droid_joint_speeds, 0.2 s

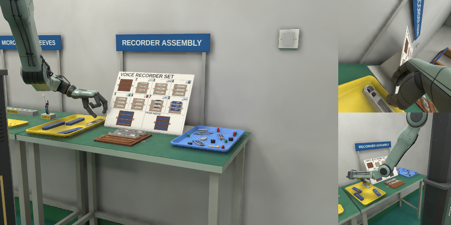R joints -30 26 56 -62 -91 99, 660 94 65, 18 -39 -90, 38 -82 43, 35, tips 20 29 149, 31 83 150, 8 83 150, -13 48 80. Torso joints 732. Base. Camera -740 -928 399, 90 40 -19, 41 -91 1

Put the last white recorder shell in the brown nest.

[-0.01, 0.07, -0.20, 0.00, 0.03, 0.12, 0.69, 0.000, 0.000, 0.000, 0.000, 0.000, 0.000, 0.000, 0.000, 0.000, 0.000, 0.000, 0.000, 0.000, 0.000, 0.000, 0.00]
